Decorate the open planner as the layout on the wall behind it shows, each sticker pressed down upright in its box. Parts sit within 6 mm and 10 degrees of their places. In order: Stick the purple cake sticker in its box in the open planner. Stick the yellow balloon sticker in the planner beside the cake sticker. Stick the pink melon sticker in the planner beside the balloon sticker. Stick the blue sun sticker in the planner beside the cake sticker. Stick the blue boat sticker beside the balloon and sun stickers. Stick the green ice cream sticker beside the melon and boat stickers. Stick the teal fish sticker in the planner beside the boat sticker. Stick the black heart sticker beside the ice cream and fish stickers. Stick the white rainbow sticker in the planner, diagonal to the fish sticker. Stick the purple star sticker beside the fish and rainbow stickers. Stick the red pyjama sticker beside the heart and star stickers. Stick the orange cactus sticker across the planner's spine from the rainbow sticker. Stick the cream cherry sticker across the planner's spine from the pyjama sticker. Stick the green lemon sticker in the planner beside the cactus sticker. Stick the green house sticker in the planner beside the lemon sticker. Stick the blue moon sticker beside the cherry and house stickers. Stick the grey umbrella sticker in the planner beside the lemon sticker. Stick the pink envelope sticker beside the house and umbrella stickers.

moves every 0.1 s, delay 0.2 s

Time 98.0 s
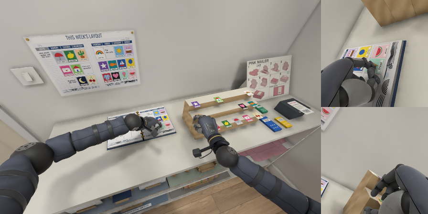C542 R547620355481568571491427568010t515529625i515565625m507544574r490540566l479539559e616610250 L490646359504600505445506417000t533422594i528392622m506459564r490463559l478462554e409588292 E491542

R552489509499498499500 L507491496
R551489509499498498500 L504496489i500501500
R551491510 L499507489i499502501
R552492511499499499500 L495515493i499502501
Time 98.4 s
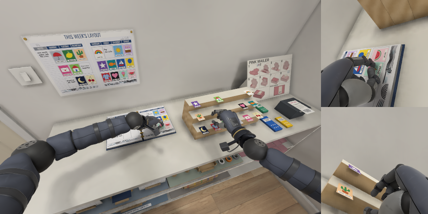C542 R570615357480570569488429569010t515529625i515565625m507544574r490540566l479539559e629591244 L491644357502600503445504417000t533422594i530387620m506459564r490463559l478462554e409587292 E491542

R553494513499499499500 L495512498
R553495514499499498500 L497507499i499503501
R553497516 L501499501i498504502
R552498517499499498500 L504491503e503491506
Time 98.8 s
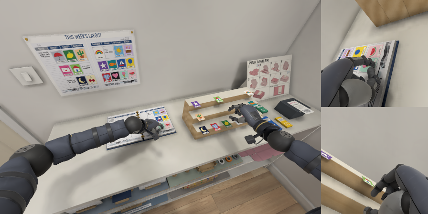C542 R592611363480571567485430570010t515529625i515565625m507544574r490540566l479539559e633582240 L491647355503600504445505417000t533422594i530386619m506459564r490463559l478462554e408589291 E491542

R551498517 L501487505i499504502
R551499517499499499500e499502516 L494485507
R551501518499499498500 L482485512500501500500
R549503520499499498500 L473485519
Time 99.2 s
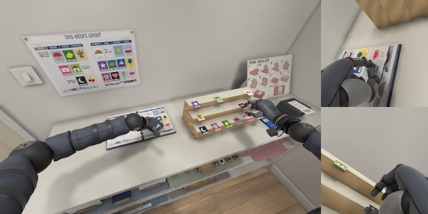C542 R615611369480572566483431570010t515529625i515565625m507544574r490540566l479539559e633580242 L491643356502600503445504417000t533422594i528390621m506459564r490463559l478462554e408586292 E491542

R544505520499499498500 L468489523500502500500
R539506520499499498500 L467494524
R529507516499499499500 L467498524500501500500i500499500
R518507512499499499500 L466501524500501500500
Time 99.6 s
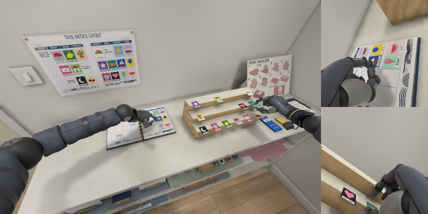C542 R633612377480574565480432571010t515529625i515565625m507544574r490540566l479539559e632581254 L481638363502600503444504418000t533422594i528391622m506459564r490463559l478462554e404582291 E491542

R508505508 L472501519500501500500
L480501514500501500500
L489501507
hold
